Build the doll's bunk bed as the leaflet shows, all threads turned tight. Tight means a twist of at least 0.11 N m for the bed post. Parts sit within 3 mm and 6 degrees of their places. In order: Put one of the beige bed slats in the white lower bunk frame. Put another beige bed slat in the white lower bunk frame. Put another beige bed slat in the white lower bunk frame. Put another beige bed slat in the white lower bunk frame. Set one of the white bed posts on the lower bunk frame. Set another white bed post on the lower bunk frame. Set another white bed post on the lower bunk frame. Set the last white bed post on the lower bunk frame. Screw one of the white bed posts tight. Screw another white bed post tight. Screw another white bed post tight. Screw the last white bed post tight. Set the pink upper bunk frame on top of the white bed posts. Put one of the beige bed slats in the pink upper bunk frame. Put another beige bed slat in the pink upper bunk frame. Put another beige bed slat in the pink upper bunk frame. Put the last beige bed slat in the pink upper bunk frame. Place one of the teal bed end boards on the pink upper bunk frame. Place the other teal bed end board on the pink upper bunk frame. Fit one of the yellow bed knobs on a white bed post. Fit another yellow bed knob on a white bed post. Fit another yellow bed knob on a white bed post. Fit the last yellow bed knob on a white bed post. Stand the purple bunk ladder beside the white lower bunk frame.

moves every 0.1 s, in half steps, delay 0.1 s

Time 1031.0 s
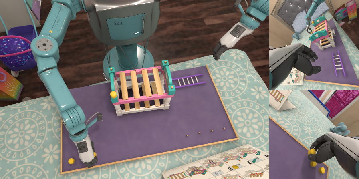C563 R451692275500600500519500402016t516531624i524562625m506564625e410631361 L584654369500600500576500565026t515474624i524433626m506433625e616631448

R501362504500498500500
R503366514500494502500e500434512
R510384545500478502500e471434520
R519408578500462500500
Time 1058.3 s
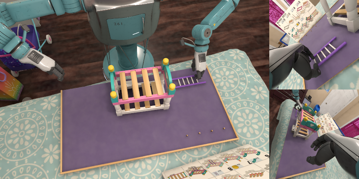C563 R416654346500600500591500458034t515522625i524571625m506571625e353631406 L574710379499600500482500598009t517470606i518435608m506457574e617642456

L500528500
L500528500
L500524500
L500520500
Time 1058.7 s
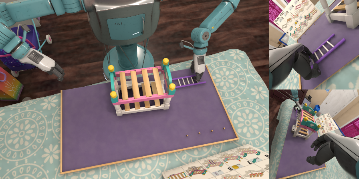C563 R416654346500600500591500458034t515522625i524571625m506571625e353631406 L574715379500600500482500598009t517470606i518435608m506457574e616643455

L500514500
hold
hold
Lt500498500i500502500
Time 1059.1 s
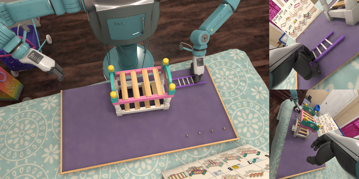C563 R416654346500600500591500458034t515522625i524571625m506571625e353631406 L574718379499600500482500598009t517470606i518436608m506457574e616644454

Lt500495500i500505500
L500502500
Li500505500
Li500505500
Lt500499500
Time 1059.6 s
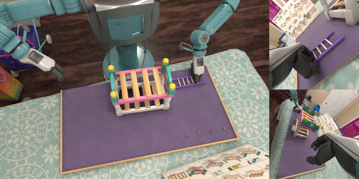C563 R416654346500600500591500458034t515522625i524571625m506571625e353631406 L574718379499600500482500598002t517466606i518441608m506457574e616644454

Lt500498500i500505500
L500504502t500497500i500500501
Lt500500499i500501499
L500504502t501499498i501503498m500500497
hold
Lt501498499m500500497
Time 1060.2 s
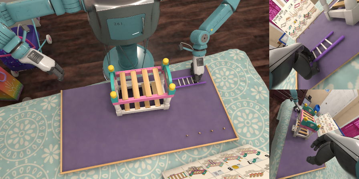C563 R416654346500600500591500458034t515522625i524571625m506571625e353631406 L574718379499600500482500598000t518465606i519444607m506457573e616644454

Lt500497499m500500497
Lm500500497
L500500500m500500497
Li500503500m500500497
Lm500500497
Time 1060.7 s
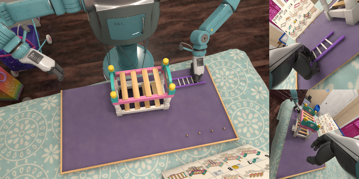C563 R416654346500600500591500458034t515522625i524571625m506571625e353631406 L574718379499600500482500598000t518465606i519444607m506456568e616644454

R500492502e499490504 L500492500500500498500e498498502
R500478502498500500500e501482504 L500480500e498490509
R501460504e502474502 L500462500t500496499i500504498m500499499e494478511
R498452502e504466499 L500450502498500500500e495470515
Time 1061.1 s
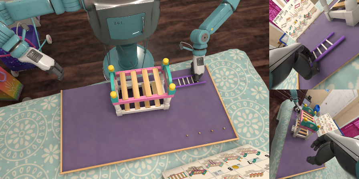C563 R416650346500600499591500458034t515522625i524571625m506571625e354628406 L574715379500600500482500598000t518465606i519444608m506456566e616642456

R500446500e507470495 L500446500e495470517
R500448500e507470495 L502450500e494472513
R500460500e506470499 L500458500e494472509
R500460500e504468501 L498460500e493470507
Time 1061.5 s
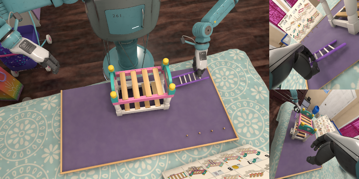C563 R416639346500600499591500458034t515522625i524571625m506571625e355621405 L574704379500600499482501598000t518464606i519445608m506456565e615635459

R500458500e506468499 L500458500e493470507
R500460500e506470499 L502458500e493472507
R502464498e508474499 L500462500e493476507
R500464498e507474497 L500462500e493476507
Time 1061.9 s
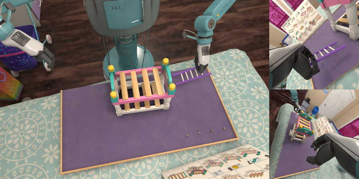C563 R416630346500600500591500458034t515522625i524571625m506571625e357614405 L574695379500600499482501598000t518464606i519445608m506456565e613629461

R500466498e509478496 L500466500e493480505
R502472498e509484496 L500472500502500500500e491486506
R502484498e510490498 L500484500e489494506
R500496498e506500499 Le493502505
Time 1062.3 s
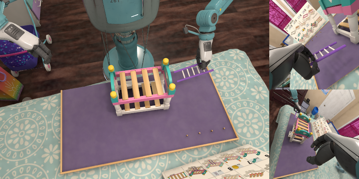C563 R416624346500600500591500458034t515522625i524571625m506571625e359611404 L574688379500600500482500598000t518464606i519445608m506456565e612626462

hold
R500502498502500500500 L500500498
R500496500
hold
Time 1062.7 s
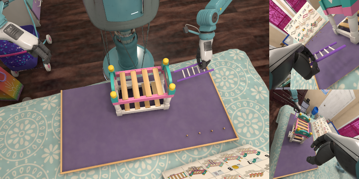C563 R416624345500600500591500458034t515522625i524571625m506571625e359611404 L574688379500600500482500598000t518464606i519445608m506456565e611627462

L498498500498502498500
L494494501495510493500
L488490502489520486500
L482486503482530481500
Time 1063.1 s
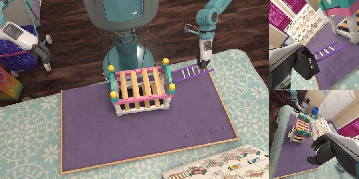C563 R416624346500600500591500458034t515522625i524571625m506571625e359611404 L573687379504600497487503599000t518464606i519445608m506456565e611626463

L478484504479536477500
L478484504477538474500
L478484504477538474500
L478484504477538474500
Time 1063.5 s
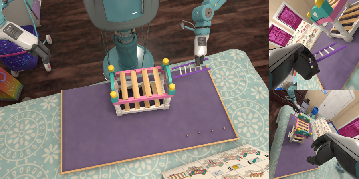C563 R416624346500600500591500458034t515522625i524571625m506571625e359611404 L570684379518596478515519597000t518464606i519445608m506456565e612625467

L478484504477538476500
L480484504479538475500
L481486506479538473500
L481486506477538474500
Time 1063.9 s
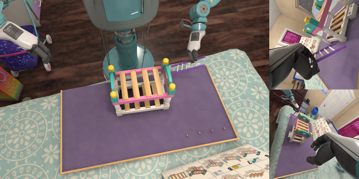C563 R416624346500600500591500458034t515522625i524571625m506571625e359611404 L566680379526586457546528584000t518464606i519445608m506456565e613622471

L481486506477538476500
L482486503479538475500
L484484503477538474500
L484484503477538474500
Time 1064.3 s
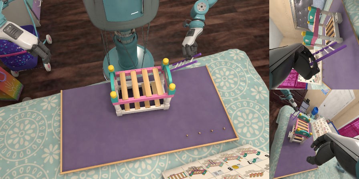C563 R416624346500600500591500458034t515522625i524571625m506571625e359611404 L562676379526572436572529562000t517464606i519445608m506456565e613619474

L482486503477538476500
L478486502477538476500
L469488500479538473500
L455490496479538473500
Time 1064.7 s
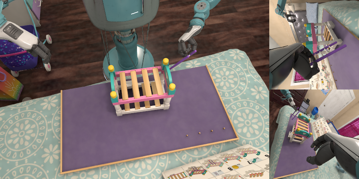C563 R416624346500600500591500458034t515522625i524571625m506571625e359611404 L557673379517555418591522534000t517464606i519445608m506456565e613618475

L436492494479536475500
L415496490480532479500
L400498486483526483500
L395502485487522486500
